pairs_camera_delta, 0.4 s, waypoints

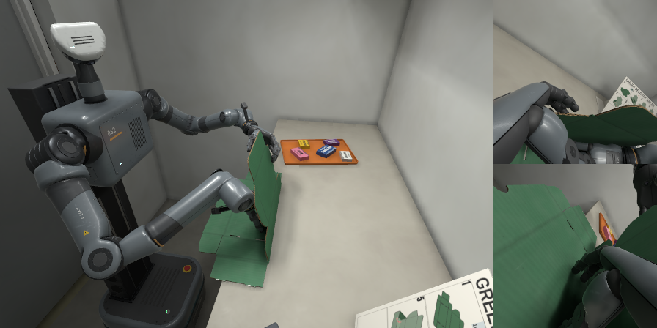R 51 184 862, 38 79 48, 17 -57 80, 78, tips 13 -1 123, 28 95 125, 6 92 124, -17 95 121. L 56 -46 906, -16 72 -68, -98 -20 3, 72, tips 17 -2 123, 28 -91 125, 6 -91 125, -17 -94 120. Base. Camera 1483, -3 -85 -53

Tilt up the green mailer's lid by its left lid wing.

R: position x=+3 y=+15 z=+8 rotation rx=+0.0 ry=-0.6 rz=+0.7 grip=-14 thumb thumb_x=+4 thumb_y=+3 thumb_z=+0 index index_x=+0 index_y=-3 index_z=+1 middle middle_x=+0 middle_y=+2 middle_z=+0 ring ring_x=+0 ring_y=+0 ring_z=+0 | L: position x=+96 y=+20 z=-7 rotation rx=-0.1 ry=-0.1 rz=+0.9 grip=-1 thumb thumb_x=+0 thumb_y=+0 thumb_z=+0 index index_x=+0 index_y=+0 index_z=+0 middle middle_x=+0 middle_y=+1 middle_z=+0 ring ring_x=+0 ring_y=+5 ring_z=+0
